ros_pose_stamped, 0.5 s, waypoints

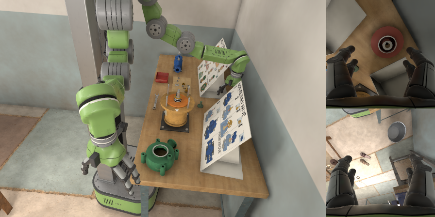R 203 -590 304, 0 0 -100, 99 -17 0, 126, tips 18 -74 147, 18 74 147, -18 74 147, -18 -74 147. L 583 241 86, 0 0 -100, 84 -55 0, 118, tips 19 67 146, 18 -67 147, -18 -67 147, -18 67 147. Base. Camera 404 -912 836, -15 77 -62, 97 23 5
right_pose: {position: {x: 0.2034, y: -0.5899, z: 0.3038}, orientation: {x: -0.765, y: -0.644, z: 0.000, w: 0.002}}
right_gripper: {position: 0.1261}
right_thumb: {thumb_x: 0.0184, thumb_y: -0.0739, thumb_z: 0.1467}
right_index: {index_x: 0.0184, index_y: 0.0737, index_z: 0.1467}
right_middle: {middle_x: -0.0184, middle_y: 0.0737, middle_z: 0.1467}
right_ring: {ring_x: -0.0184, ring_y: -0.0737, ring_z: 0.1467}
left_pose: {position: {x: 0.5833, y: 0.2411, z: 0.0862}, orientation: {x: -0.880, y: -0.474, z: 0.001, w: 0.000}}
left_gripper: {position: 0.1178}
left_thumb: {thumb_x: 0.0187, thumb_y: 0.0669, thumb_z: 0.1463}
left_index: {index_x: 0.0184, index_y: -0.0669, index_z: 0.1466}
left_middle: {middle_x: -0.0184, middle_y: -0.0670, middle_z: 0.1467}
left_ring: {ring_x: -0.0184, ring_y: 0.0671, ring_z: 0.1466}
base: {forward: 0.0000, left: 0.0000, turn_left: 0.000}

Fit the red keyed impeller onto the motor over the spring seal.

right_pose: {position: {x: 0.2026, y: -0.5901, z: 0.3040}, orientation: {x: -0.765, y: -0.644, z: -0.004, w: 0.000}}
right_index: {index_x: 0.0184, index_y: 0.0736, index_z: 0.1467}
right_middle: {middle_x: -0.0184, middle_y: 0.0736, middle_z: 0.1467}
right_ring: {ring_x: -0.0184, ring_y: -0.0736, ring_z: 0.1467}
left_pose: {position: {x: 0.6024, y: 0.2390, z: 0.0752}, orientation: {x: -0.793, y: -0.610, z: 0.000, w: 0.000}}
left_gripper: {position: 0.1190}
left_thumb: {thumb_x: 0.0189, thumb_y: 0.0673, thumb_z: 0.1461}
left_index: {index_x: 0.0184, index_y: -0.0668, index_z: 0.1465}
left_middle: {middle_x: -0.0184, middle_y: -0.0668, middle_z: 0.1465}
left_ring: {ring_x: -0.0184, ring_y: 0.0668, ring_z: 0.1465}
base: {forward: -0.0002, left: -0.0001, turn_left: 0.000}
